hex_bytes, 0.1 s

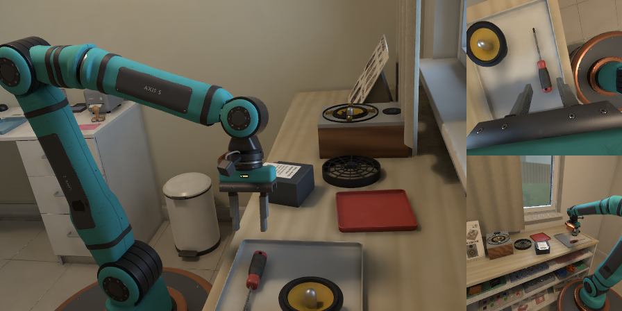R -34 516 829, -8 96 -28, -96 0 26, 48. Camera 641, -5 39 92, 99 13 0

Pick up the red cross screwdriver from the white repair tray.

7E17FB8417FE8298008F3
